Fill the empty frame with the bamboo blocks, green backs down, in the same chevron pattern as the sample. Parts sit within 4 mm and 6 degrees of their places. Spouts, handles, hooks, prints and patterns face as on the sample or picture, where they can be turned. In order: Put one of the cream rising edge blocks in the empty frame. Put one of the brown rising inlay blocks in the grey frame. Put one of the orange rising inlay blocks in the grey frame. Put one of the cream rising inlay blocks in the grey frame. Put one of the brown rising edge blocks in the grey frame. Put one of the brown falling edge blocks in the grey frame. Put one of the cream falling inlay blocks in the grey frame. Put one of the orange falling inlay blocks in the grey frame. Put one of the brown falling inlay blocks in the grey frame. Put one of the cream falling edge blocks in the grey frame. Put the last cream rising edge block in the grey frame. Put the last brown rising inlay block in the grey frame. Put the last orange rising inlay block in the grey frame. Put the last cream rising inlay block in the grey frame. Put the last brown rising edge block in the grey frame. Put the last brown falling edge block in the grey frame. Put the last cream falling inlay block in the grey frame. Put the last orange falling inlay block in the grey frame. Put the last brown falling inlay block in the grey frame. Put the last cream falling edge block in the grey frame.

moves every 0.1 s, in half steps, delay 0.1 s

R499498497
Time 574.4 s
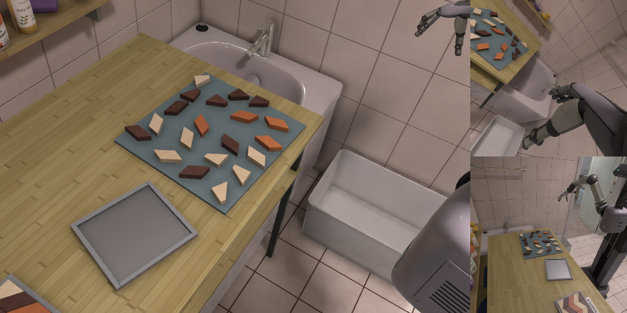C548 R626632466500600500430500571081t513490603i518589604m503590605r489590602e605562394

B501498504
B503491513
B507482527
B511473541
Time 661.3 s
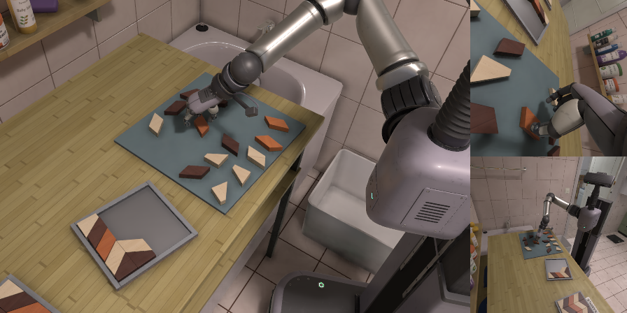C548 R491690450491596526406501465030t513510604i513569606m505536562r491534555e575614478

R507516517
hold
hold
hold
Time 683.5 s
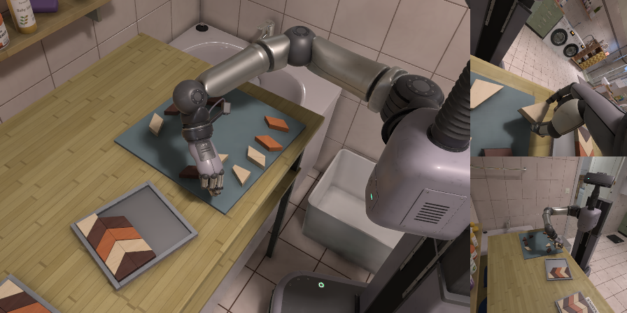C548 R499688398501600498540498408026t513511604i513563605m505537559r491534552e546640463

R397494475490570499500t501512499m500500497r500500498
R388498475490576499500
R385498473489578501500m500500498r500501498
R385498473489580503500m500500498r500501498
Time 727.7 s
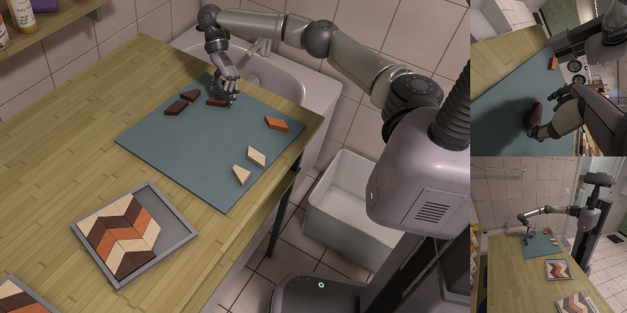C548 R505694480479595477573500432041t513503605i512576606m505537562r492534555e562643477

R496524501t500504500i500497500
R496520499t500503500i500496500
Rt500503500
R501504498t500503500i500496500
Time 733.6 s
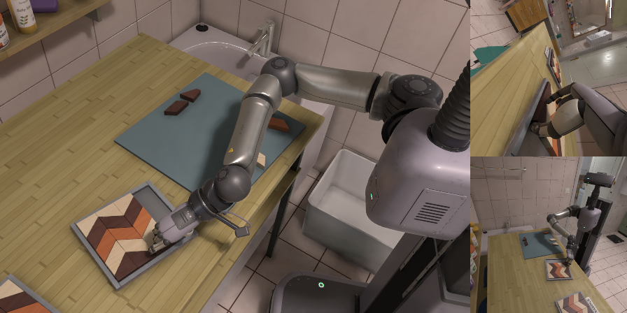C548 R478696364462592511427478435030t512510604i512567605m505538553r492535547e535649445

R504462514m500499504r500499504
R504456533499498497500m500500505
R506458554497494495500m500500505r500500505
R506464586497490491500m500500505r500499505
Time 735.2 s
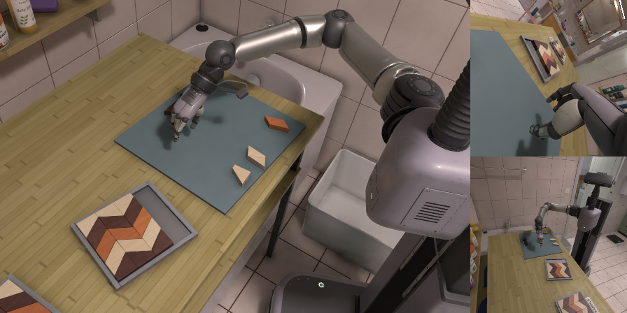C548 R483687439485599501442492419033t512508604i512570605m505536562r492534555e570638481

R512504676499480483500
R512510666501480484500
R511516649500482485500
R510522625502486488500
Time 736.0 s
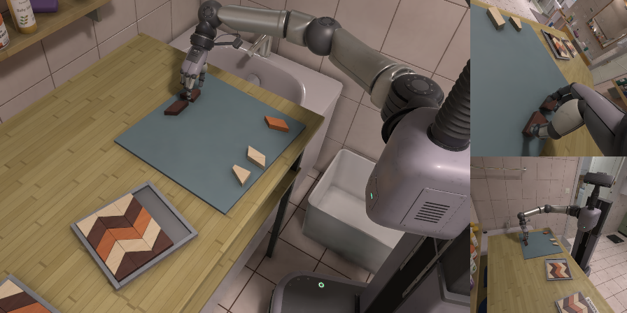C548 R486693482499600499455499410033t512508604i512570605m505536562r492534555e562642477

R503506511503498499500
hold
hold
hold
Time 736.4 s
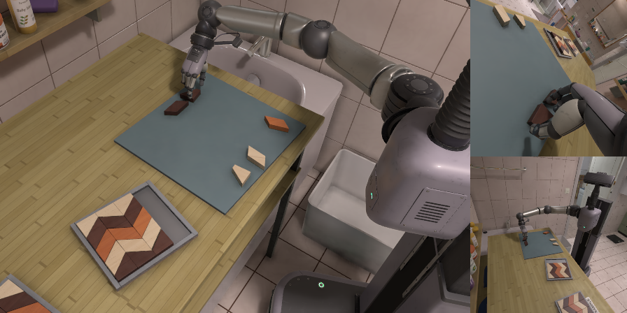C548 R486694484500600500456500410033t512508604i512570605m505536562r492534555e561643476

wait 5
R500498500
R497502501500498500500
R497508501
R497514501
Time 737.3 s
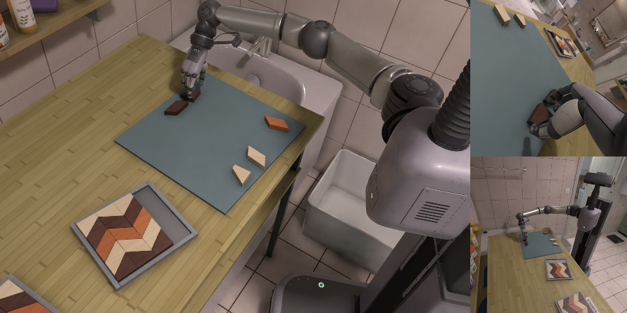C548 R486694484500600500457500410033t512508604i512570605m505536562r492534555e560643476

R500516500
R501514498
hold
R501504498
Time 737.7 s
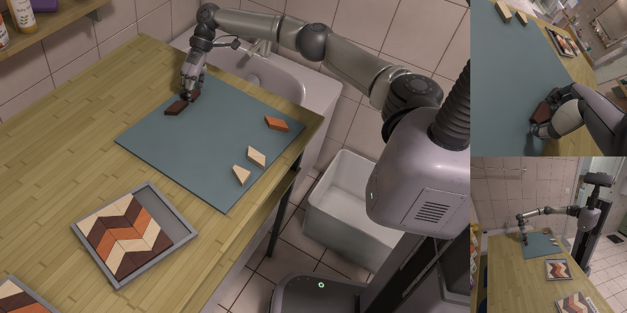C548 R486696485500600500457500410033t512508604i512570605m505536562r492534555e559644474

hold
hold
hold
R503500499t500505500i500496500
R503502499i500495500
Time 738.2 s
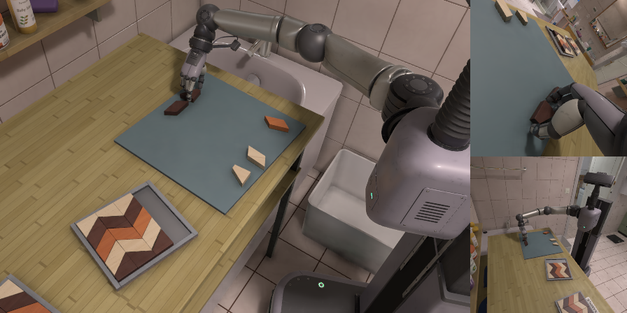C548 R486697485500600500457500410033t512508604i512570605m505536562r492534555e558644474

Rt500505500
R501498498t500504500i500495500
R501488498t501500500i500498500
R501476496t501505500i501494500m500500499r500500499
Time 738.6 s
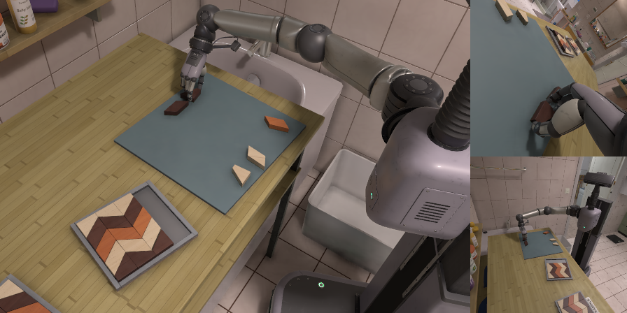C548 R486697485500600500457500410027t512512604i512566605m505536562r492534555e558644474

R501464492t501509499i501490499m500500497r500500498
R502454486t500512498i501489498r500500497
R501452471500502500500m500500497
R501456452500504500500t500513498i501488498m500500497r500500498
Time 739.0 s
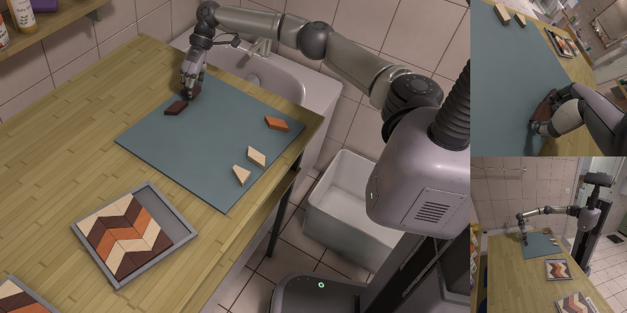C548 R486692484500600500457500410025t513513604i512565605m505536560r492534553e560642476

R501468427500508500500r500500498
R502478402500510500500m500500497r500500498
R501486379497512501500e545496525
R503492360497514501500m500500497r500500498e536498520
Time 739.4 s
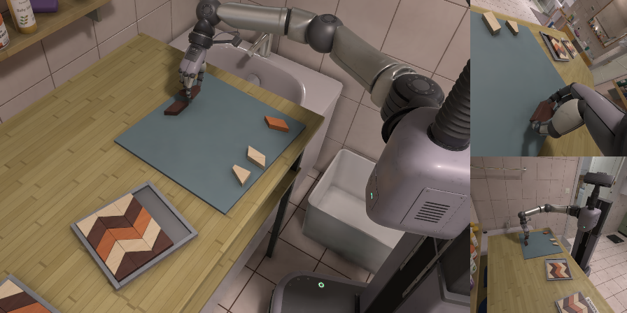C548 R486688475500600500454501411025t512513604i512565605m505536557r492534551e565639478

R502496349497516501500e524498512
R502496345497516501500e511496506
R502498343497516501500m500501499r500501498e498494499
R502498343497516501500e487494494
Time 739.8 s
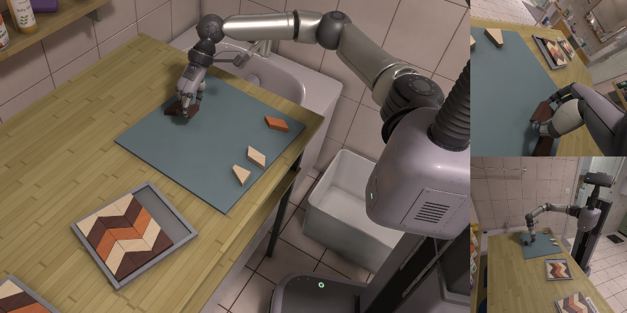C548 R486687451500600500446500416025t512513604i512565605m505536554r492534549e569639481

R502498343497516501500
R503498341497516501500
R502498343497516501500m500501499r500501500
R502498343497516501500
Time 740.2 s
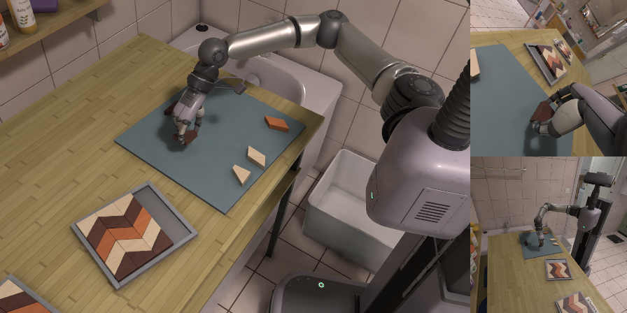C548 R486687431500600499440499420025t512513604i512565605m505537553r492535547e566637479

R502498343499516502500e438480457
R502498343500516500500
R502498343500516500500
R502498345497516501500e425478427
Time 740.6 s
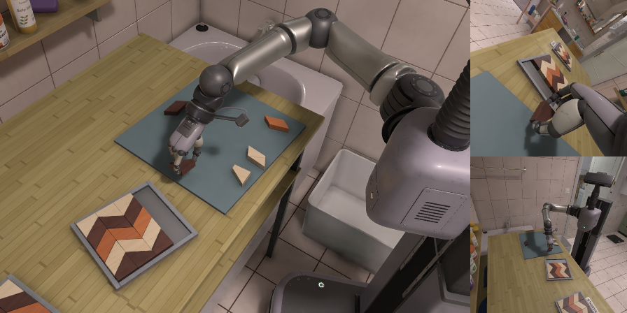C548 R486687407499600499434499425026t512513604i512565605m505538552r492535547e557634473

R501504355497516501500e430482425
R503510367497514501500e436490425
R502518389497512501500e445498430
R502522410499510502500e455508439
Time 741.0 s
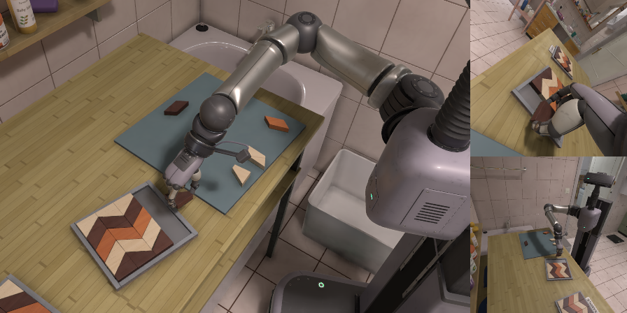C548 R486688385499600499428498431026t512513604i512565605m505538552r492535547e546631462

R502524435e470508457
R501522456500504500500e479508468
Re487510481
R502506488
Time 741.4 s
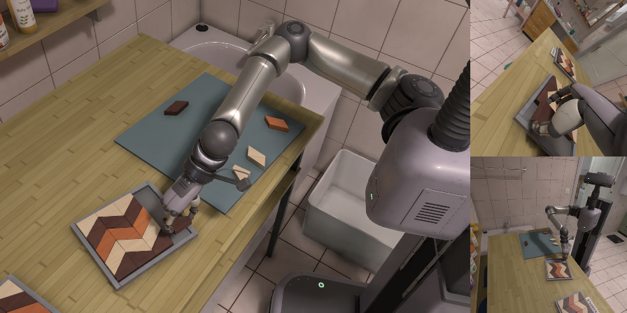C548 R486691374498600499425498434026t512513604i512565605m505538552r492535547e540632454

hold
hold
hold
hold
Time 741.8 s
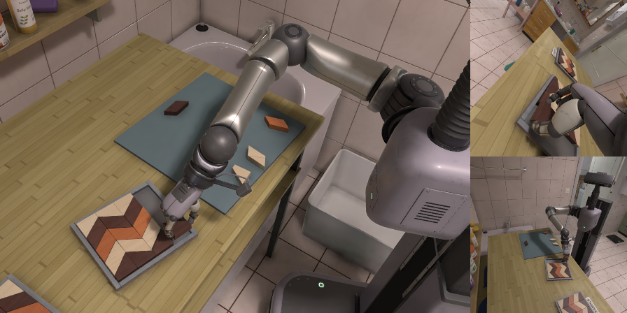C548 R486692372498600498425498434026t512513604i512565605m505538552r492535547e539633453

hold
hold
R500500500
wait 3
R501508498503502503500
R501516496504504506500
R502518494
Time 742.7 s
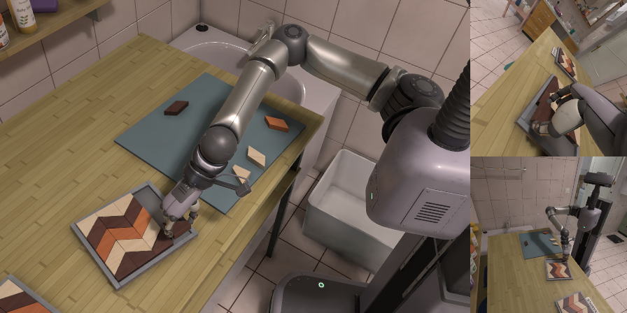C548 R485693372498600499425498434026t512513604i512565605m505538552r492535547e539633453

R501512492503502505500
R502506494501500504500
R503504497496500507500
R504506499493500510500
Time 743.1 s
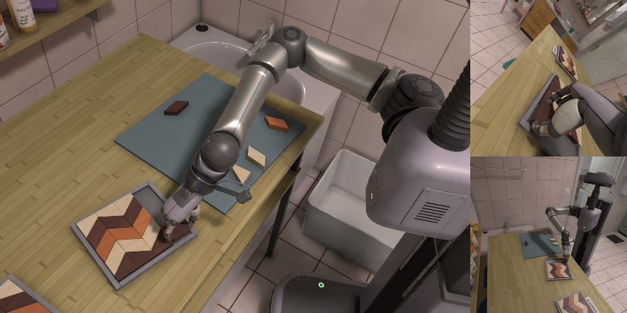C548 R485695372495600500424497435026t512513604i512565605m505538552r492535547e538633452

R504508501489500513500
R504508501490500511500
hold
hold
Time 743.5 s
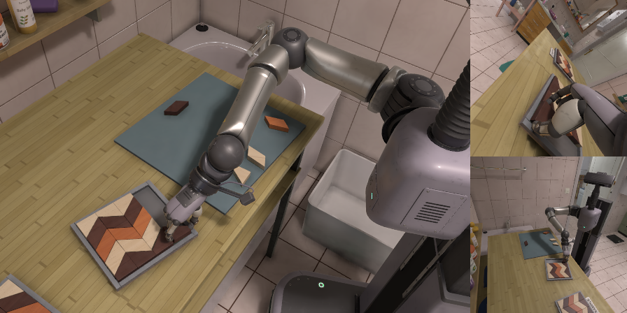C548 R486696372489599495424489435026t512513604i512565605m505538552r492535547e540636454

hold
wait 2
R501498498t500506499i501494499
Rt500499500i500499500
R501496498t500498500i500502500
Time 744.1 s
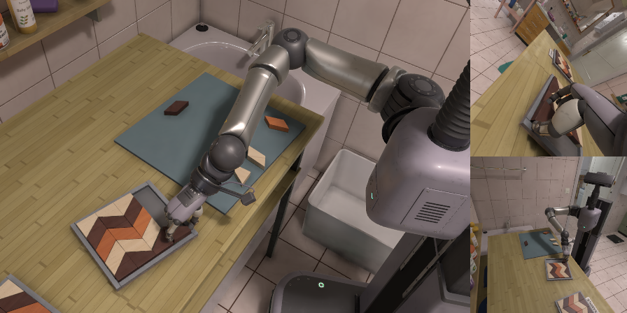C548 R486696372488599494425487436026t512513604i512565605m505538552r492535547e540636455

R501494498t500498500i500503500
R501488498t500497500i500504500
R503482499t500497500
R503470503i500503500m500499504r500499503
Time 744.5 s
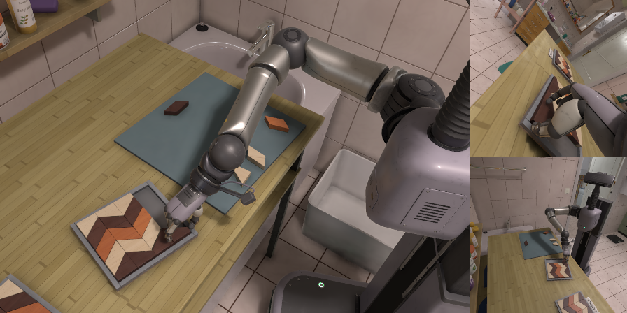C548 R486696372489599494425488436030t512510604i512568605m505538552r492535547e540636455

R508462507m500498506r500498505
R517456520501498498500m500498506r500498505
R526458531501496498500m500500505r500500505
R540466551503494497500m500500504r500500503
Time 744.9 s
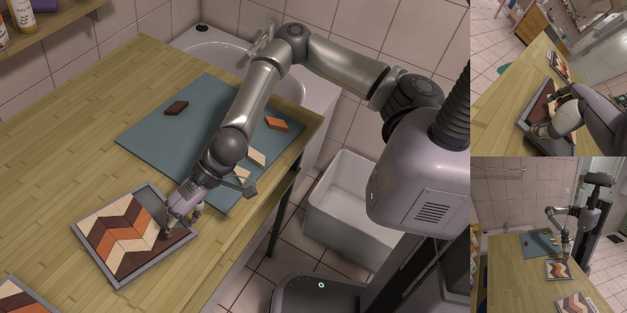C548 R487691373489599494425488435033t512508604i512571605m505536558r492534552e541633456

R551478569503494497500
R564488588504492495500m500500502r500500501
R575494600502492492500e589496583
R581496606502490492500e606504589
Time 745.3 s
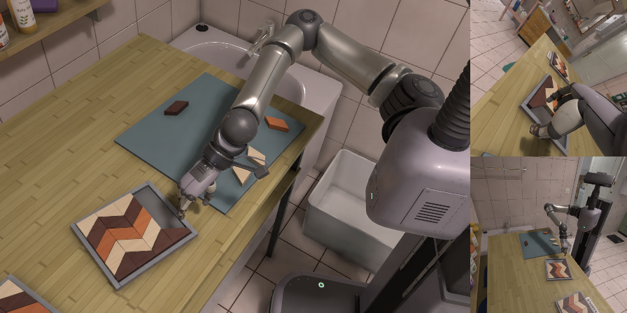C548 R493687382490599495426490433033t512508604i512571605m505536562r492534555e549629465

R585498609504490493500
R585498609504490493500
R585498609504490493500
R585502609504490493500
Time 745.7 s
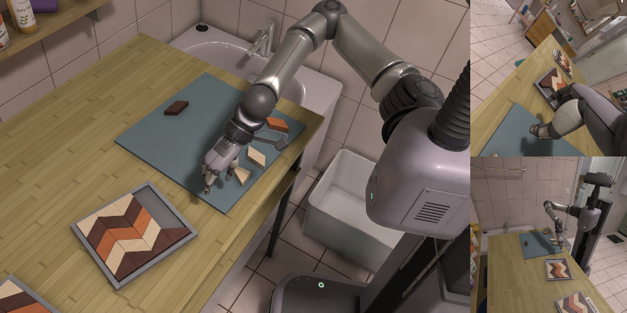C548 R505687399494600497430493429033t512508604i512571605m505536562r492534555e565630478

R583506609504488493500
R577512600504490493500
R571518592504490493500
R558524575504492495500
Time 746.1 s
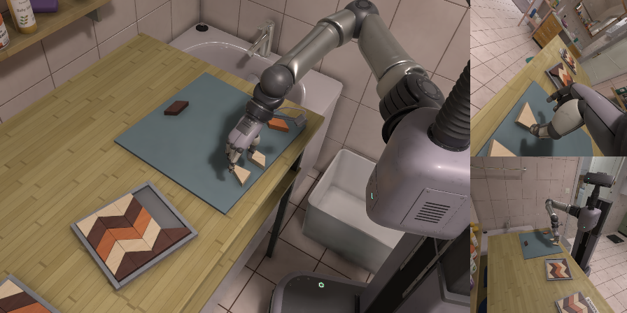C548 R518687416497600498433497426033t512508604i512571605m505536562r492534555e586634486

R547528562
R533528542501496496500
R522524528
R512516514
